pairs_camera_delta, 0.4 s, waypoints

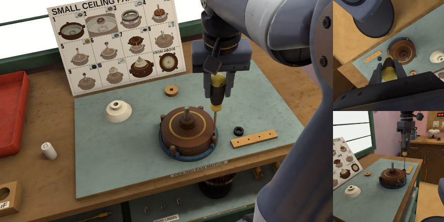R 113 -44 621, 8 67 74, -100 4 7, 33. Base. Camera 674, -8 -68 -73

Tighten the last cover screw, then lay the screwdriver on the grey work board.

position x=+2 y=-1 z=+0 rotation rx=-4.1 ry=-36.7 rz=-40.5 grip=-9
